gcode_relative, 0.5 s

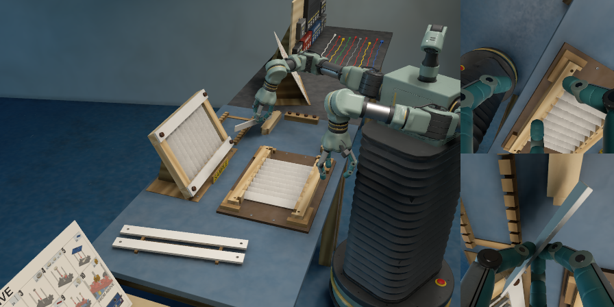R 353 -563 917, 22 -20 -96, 3 98 -20, 0, tips 0 -10 147, 6 4 145, -5 4 146. L 586 42 1031, 0 0 -100, 100 -4 0, 68, tips 0 42 147, 37 -21 146, -36 -21 146. Base. Camera 1714 896 1886, -55 -67 -50, -77 64 0

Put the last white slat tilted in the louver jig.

T1 G91 G1 X18.0 Y21.1 Z-2.5 A-4.5 B-0.4 C19.9 S17.2
T1 M100 (middle) -0.9 -0.1 1.0
